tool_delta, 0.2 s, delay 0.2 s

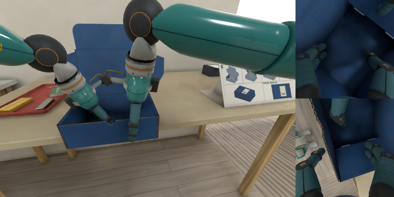R -39 202 287, -14 97 20, -1 -21 98, 102, tips 0 -59 146, 12 58 147, -12 61 146. L -142 239 335, 27 91 32, 69 4 -72, 93, tips 0 55 146, 12 -54 147, -12 -55 146. Base. Head -11 26. Camera 1061, 0 44 90, 100 0 0

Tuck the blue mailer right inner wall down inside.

R485495534522486487497t500500500i500501500m500494502 L488499515498498499485t500493501i500500500m500507502 B500500500
